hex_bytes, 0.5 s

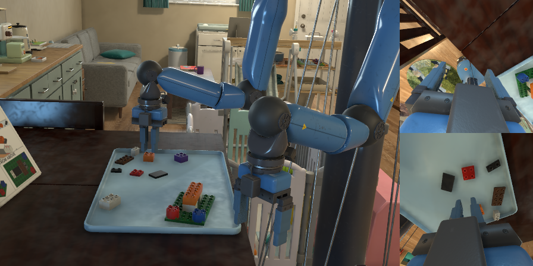R -132 474 1381, 1 100 -1, -96 1 28, 21. L 134 447 848, 0 100 0, -64 0 77, 94. Base. Camera 547, 1 29 96, 100 -4 0

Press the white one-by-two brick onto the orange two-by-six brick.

466B8E88E7FF801861C57800800800800800800000800800800
